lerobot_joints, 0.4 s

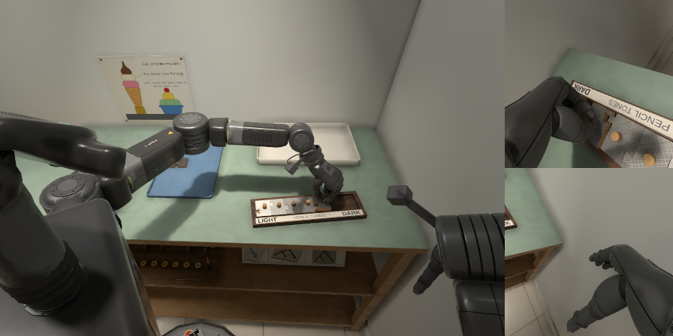R joints 92 48 -58 103 -116 95 -134, 543 -234 236, 0 0 -100, 100 0 0, 96, tips 15 -12 123, 21 106 124, 4 106 125, -13 107 122, -28 104 102. L joints 89 29 -87 66 103 -55 -31, 619 95 44, 0 1 -100, -46 89 1, 0, tips 17 -37 123, 17 -52 124, 7 -44 66, -10 -42 59, -21 -40 53. Torso joints 235. Base. Camera 165 -251 693, 37 63 -69, 85 -53 -3
{"right_j1.pos": 91.6, "right_j2.pos": 47.6, "right_j3.pos": -58.3, "right_j4.pos": 102.5, "right_j5.pos": -115.7, "right_j6.pos": 94.8, "right_j7.pos": -133.8, "right_grip.pos": 100, "right_thumb_x.pos": 14.9, "right_thumb_y.pos": -12.0, "right_thumb_z.pos": 123.1, "right_index_x.pos": 21.1, "right_index_y.pos": 105.6, "right_index_z.pos": 124.2, "right_middle_x.pos": 3.9, "right_middle_y.pos": 106.3, "right_middle_z.pos": 125.3, "right_ring_x.pos": -12.5, "right_ring_y.pos": 106.7, "right_ring_z.pos": 121.6, "right_little_x.pos": -28.2, "right_little_y.pos": 104.3, "right_little_z.pos": 102.2, "left_j1.pos": 88.8, "left_j2.pos": 28.6, "left_j3.pos": -87.3, "left_j4.pos": 66.3, "left_j5.pos": 102.9, "left_j6.pos": -54.6, "left_j7.pos": -31.2, "left_grip.pos": 0, "left_thumb_x.pos": 16.9, "left_thumb_y.pos": -36.7, "left_thumb_z.pos": 123.5, "left_index_x.pos": 16.7, "left_index_y.pos": -51.5, "left_index_z.pos": 124.5, "left_middle_x.pos": 6.6, "left_middle_y.pos": -44.0, "left_middle_z.pos": 65.6, "left_ring_x.pos": -9.7, "left_ring_y.pos": -41.7, "left_ring_z.pos": 58.5, "left_little_x.pos": -21.2, "left_little_y.pos": -40.4, "left_little_z.pos": 52.9, "t1.pos": 234.5, "forward.pos": 0.0, "left.pos": 0.0, "turn_left.pos": 0.0}

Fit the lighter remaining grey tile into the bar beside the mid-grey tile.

{"right_j1.pos": 91.7, "right_j2.pos": 47.7, "right_j3.pos": -58.3, "right_j4.pos": 102.7, "right_j5.pos": -115.7, "right_j6.pos": 94.9, "right_j7.pos": -133.7, "right_grip.pos": 100, "right_thumb_x.pos": 14.9, "right_thumb_y.pos": -12.0, "right_thumb_z.pos": 123.1, "right_index_x.pos": 21.1, "right_index_y.pos": 105.6, "right_index_z.pos": 124.3, "right_middle_x.pos": 3.9, "right_middle_y.pos": 106.3, "right_middle_z.pos": 125.3, "right_ring_x.pos": -12.6, "right_ring_y.pos": 106.7, "right_ring_z.pos": 121.6, "right_little_x.pos": -28.2, "right_little_y.pos": 104.3, "right_little_z.pos": 102.2, "left_j1.pos": 89.8, "left_j2.pos": 28.8, "left_j3.pos": -87.0, "left_j4.pos": 66.6, "left_j5.pos": 102.6, "left_j6.pos": -55.5, "left_j7.pos": -30.0, "left_grip.pos": 0, "left_thumb_x.pos": 17.2, "left_thumb_y.pos": -34.6, "left_thumb_z.pos": 123.8, "left_index_x.pos": 16.7, "left_index_y.pos": -52.8, "left_index_z.pos": 124.6, "left_middle_x.pos": 6.6, "left_middle_y.pos": -44.0, "left_middle_z.pos": 65.5, "left_ring_x.pos": -9.9, "left_ring_y.pos": -41.1, "left_ring_z.pos": 58.9, "left_little_x.pos": -20.9, "left_little_y.pos": -40.4, "left_little_z.pos": 52.9, "t1.pos": 234.4, "forward.pos": 0.0, "left.pos": 0.2, "turn_left.pos": 0.0}
